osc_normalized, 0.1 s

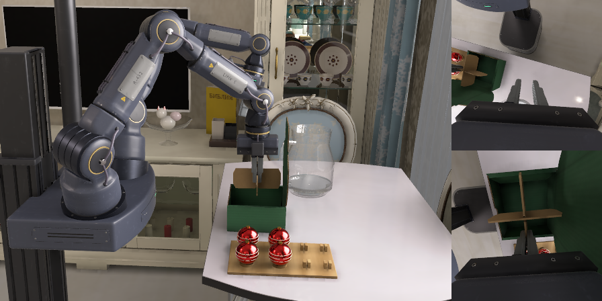R 470 39 897, 2 0 -100, 100 0 2, 2. L 420 345 1011, -22 -23 -95, -19 96 -19, 24. Base. Camera 451 -1414 1413, -5 96 -29, 100 5 1

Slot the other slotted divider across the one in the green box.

[0.000, 0.000, 0.000, 0.000, 0.000, 0.000, 1.00, 0.002, 0.003, -0.002, 0.000, 0.000, 0.000, 0.57, 0.000, 0.000, 0.000]
